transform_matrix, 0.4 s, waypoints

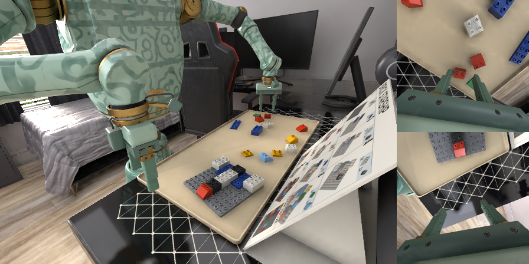R 401 -199 136, -1 0 -100, 99 -10 -1, 80. L 275 525 62, 0 -1 -100, -84 -54 0, 47. Base. Camera 730 -321 372, -69 59 -42, 67 74 -7
right matrix: 0.101 0.995 -0.011 0.401 0.995 -0.101 -0.003 -0.199 -0.004 -0.011 -1.000 0.136; gripper: 0.080
left matrix: 0.545 -0.838 0.004 0.275 -0.838 -0.545 -0.006 0.525 0.007 0.000 -1.000 0.062; gripper: 0.047
base: 0.000 0.000 0.000

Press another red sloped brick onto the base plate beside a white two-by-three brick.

right matrix: 0.101 0.995 -0.012 0.401 0.995 -0.101 -0.003 -0.199 -0.004 -0.011 -1.000 0.136
left matrix: 0.560 -0.829 0.003 0.271 -0.829 -0.560 -0.006 0.541 0.007 0.001 -1.000 0.061
